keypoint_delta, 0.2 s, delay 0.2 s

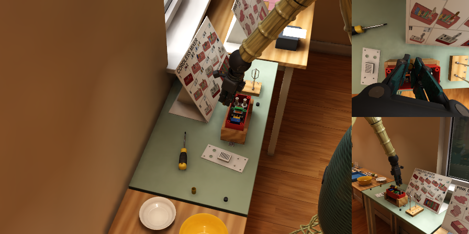R 165 1229 1209, -16 98 11, 56 0 83, 13. Base. Camera 1393, -3 74 67, 100 4 0

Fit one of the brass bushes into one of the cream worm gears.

R572502537483494517477494510 B500500500
